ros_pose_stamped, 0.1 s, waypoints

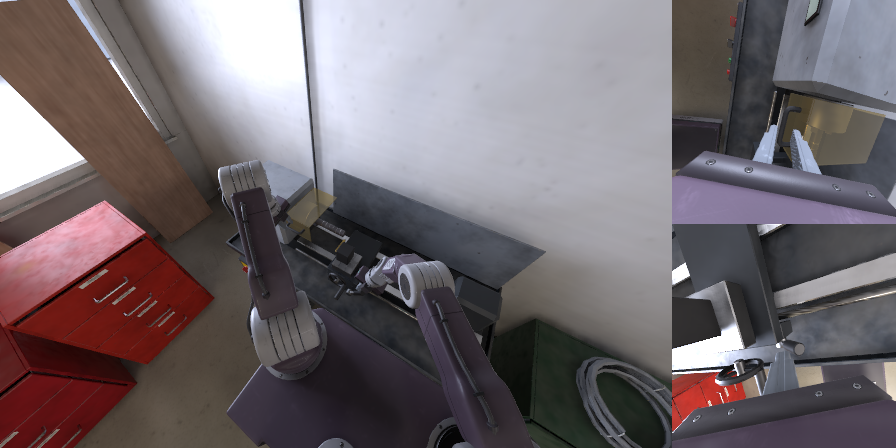R 402 179 914, 3 32 -95, 0 -95 -32, 0. L 407 544 1087, 34 1 -94, 94 0 34, 24. Camera 7 46 1808, 54 35 -76, 54 -84 0
right_pose: {position: {x: 0.4017, y: 0.1791, z: 0.9143}, orientation: {x: -0.987, y: 0.001, z: -0.015, w: 0.162}}
right_gripper: {position: 0.0000}
left_pose: {position: {x: 0.4071, y: 0.5438, z: 1.0874}, orientation: {x: 0.697, y: 0.696, z: 0.125, w: 0.119}}
left_gripper: {position: 0.0241}

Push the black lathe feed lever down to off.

right_pose: {position: {x: 0.4023, y: 0.1763, z: 0.8846}, orientation: {x: -0.986, y: 0.004, z: -0.013, w: 0.164}}
left_pose: {position: {x: 0.4072, y: 0.5431, z: 1.0870}, orientation: {x: 0.697, y: 0.696, z: 0.125, w: 0.119}}
